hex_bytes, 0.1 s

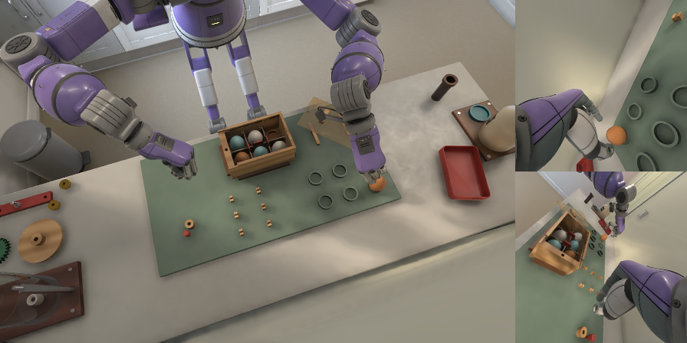R -209 657 271, -2 95 -31, 100 0 -5, 0, tips 15 36 124, 16 57 126, 6 44 74, -10 40 66. L 260 711 302, 47 88 3, -6 0 100, 30, tips 15 -15 124, 15 -78 126, 6 -44 74, -10 -40 66. Base. Camera 825, -4 92 39, 100 4 0

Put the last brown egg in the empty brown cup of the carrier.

800800800800800800FFF8008008008008008008008008008008008007C97C98847F08137C7AE7800800800800800800800800800800800800800800800
